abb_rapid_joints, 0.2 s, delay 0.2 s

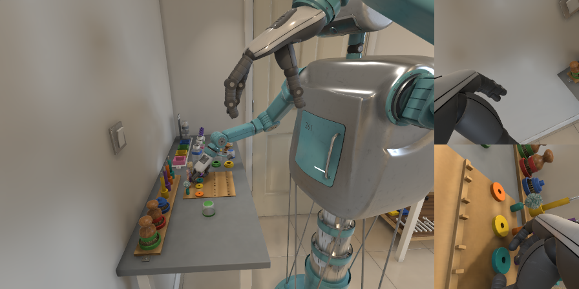R joints 5 46 -15 94 46 -42 -33, 459 -387 9, 21 -27 -94, 78 62 0, 26, tips 16 18 106, 16 75 108, 6 43 75. L joints 107 53 -56 121 86 -110 63, 396 231 491, 0 0 -100, -100 0 0, 96, tips 15 12 123, 21 -106 124, 4 -106 125. Torso joints 412. Base. Camera 550 569 570, -18 -91 -37, -98 22 -5
T_ROB_R: MoveAbsJ [4.5,46.3,-14.6,94.0,46.4,-42.3,-32.7], vmax, fine, tool0;
T_ROB_R: g_MoveTo 26.3;
T_ROB_R: Set_thumb [16.3,17.9,106.3];
T_ROB_R: Set_index [16.4,75.2,107.5];
T_ROB_R: Set_middle [6.4,43.2,74.6];
T_ROB_L: MoveAbsJ [107.5,53.1,-56.4,120.9,85.7,-109.6,63.1], vmax, fine, tool0;
T_ROB_L: g_MoveTo 96.0;
T_ROB_L: Set_thumb [15.2,12.0,123.1];
T_ROB_L: Set_index [21.2,-105.7,124.2];
T_ROB_L: Set_middle [4.1,-106.2,125.3];
Set_torso [412.2];
Set_base [0.0,0.0,0.0];

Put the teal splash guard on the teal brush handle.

T_ROB_R: MoveAbsJ [5.1,45.3,-15.5,92.0,46.2,-41.0,-33.7], vmax, fine, tool0;
T_ROB_R: g_MoveTo 17.9;
T_ROB_R: Set_thumb [16.5,22.8,106.2];
T_ROB_R: Set_index [16.5,68.6,107.8];
T_ROB_R: Set_middle [6.2,43.1,75.3];
T_ROB_L: MoveAbsJ [107.5,53.0,-56.5,120.8,85.6,-109.6,63.1], vmax, fine, tool0;
Set_base [-0.1,0.0,0.0];
